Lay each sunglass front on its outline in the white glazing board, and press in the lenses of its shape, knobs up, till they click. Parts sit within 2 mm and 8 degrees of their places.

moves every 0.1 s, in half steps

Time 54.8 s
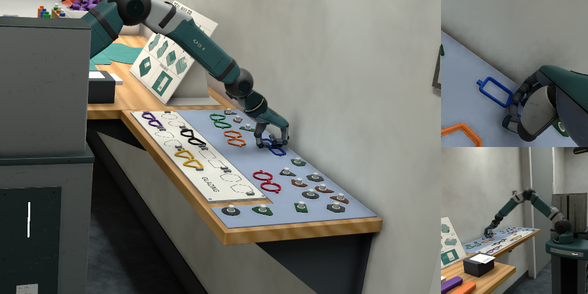C519 R552663728504599510595493529000t518536605i519556607m506543575e454568682

Rt500496501i500496500
Ri500496500
Rt500498501i500501500
Rt500502500i500499499m500500499
Rm500500498
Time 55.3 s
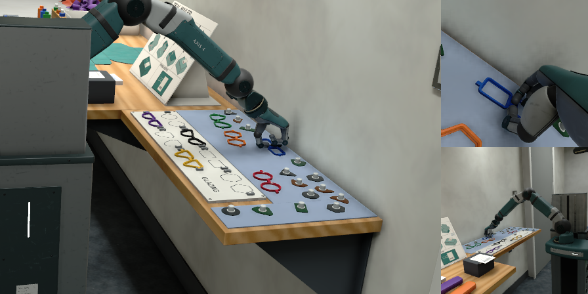C519 R552664728505599510595493529000t518535605i519554607m506543574e454568682

Rt500502500m500500497
Rt500502500i500498499
hold
Rt500503500i500496499m500500498
R498506499t500501500i500498500m500500499
R497502498t500500499i500500499m500500501
R492500498t500497500i500502499m500500501
R492496498t500495501i499505500
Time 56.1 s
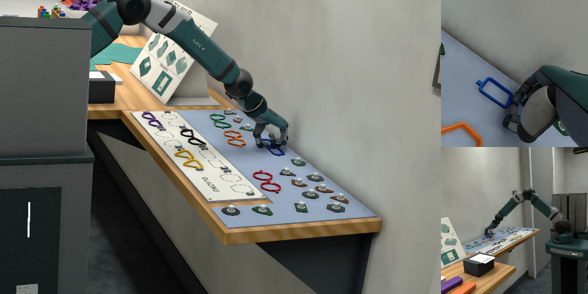C519 R551664728504599510595493529000t518535604i519554606m507543572e453567681

R494492499t499489501i498514501m500500501
R497490498t498483504i497524503m500500502
R498484499t498483512i496528516
R500472500499498502500t499478517i498524517
R496466500496498502500t500482514i500514512
